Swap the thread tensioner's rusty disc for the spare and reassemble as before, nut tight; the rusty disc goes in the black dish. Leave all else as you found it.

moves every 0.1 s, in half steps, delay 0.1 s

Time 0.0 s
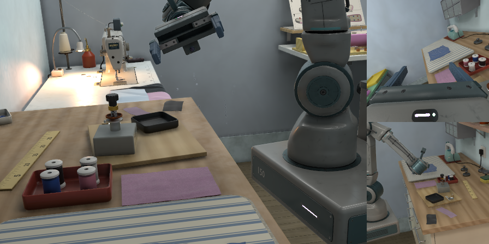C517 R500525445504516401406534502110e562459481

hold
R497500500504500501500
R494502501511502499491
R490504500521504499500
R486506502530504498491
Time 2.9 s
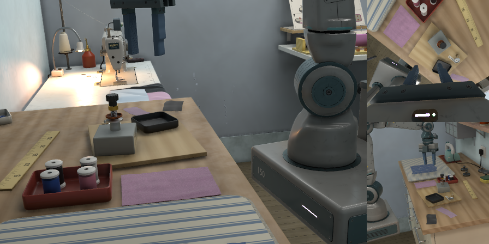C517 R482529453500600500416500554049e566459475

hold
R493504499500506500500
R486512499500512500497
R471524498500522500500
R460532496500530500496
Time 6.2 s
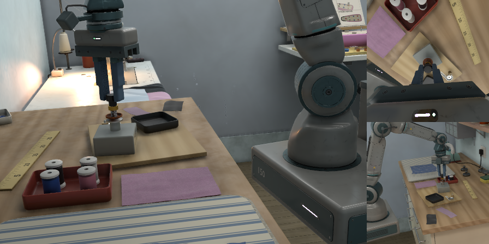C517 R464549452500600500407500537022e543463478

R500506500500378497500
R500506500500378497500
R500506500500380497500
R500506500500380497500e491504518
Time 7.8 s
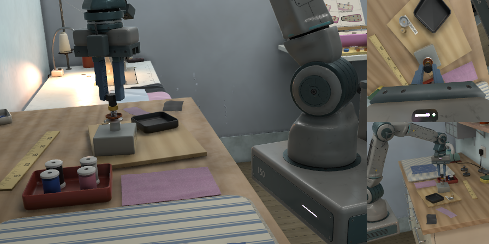C517 R464549452500600500598500481022e539465491

R500506497500378497500
R500506497500380497500
R500506497500378497500e466526552
R500506497500378497500
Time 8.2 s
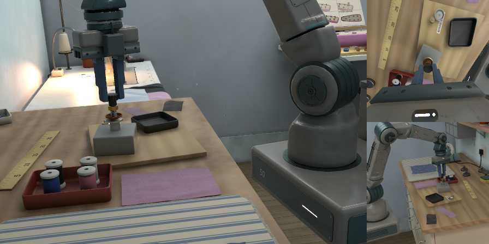C517 R464549452499600501580500560022e535468499

R500506497500378497500
R500504497500380497500
R500504497500380497500
R500502497500378497500
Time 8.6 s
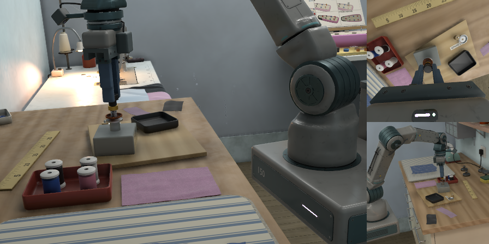C517 R464549452499600500509500600022e529474509

R500502497500386497500e454554548
R500500497500424497500
hold
hold
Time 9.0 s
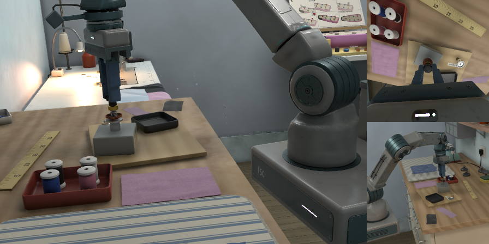C517 R464549452500600500448500585022e522483518

hold
R500502497500544500511
R500502497500590500500
R500500497500616500500
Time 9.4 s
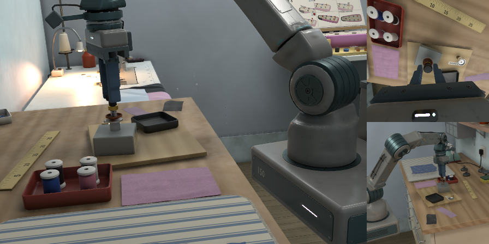C517 R464549452500600500464500593033e522482517

R500498500499618502500
R500498503499618502500
R502500501500618500500
R500500500500618500500
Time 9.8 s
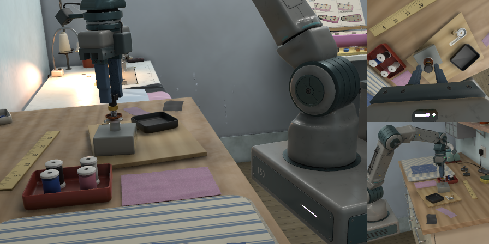C517 R464549452500600500544500590033e530473507

R500500500502618501500
R502498501502618501500e524480457
R502500501500618500500
R499500502500618500500
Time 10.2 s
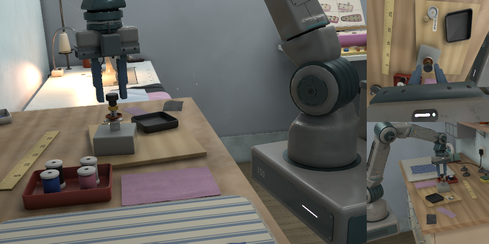C517 R464549452500600500596500528033e536468497

R500500500500618500500
R501498498502618501500
R500500500502618501500
R500500500500616500500
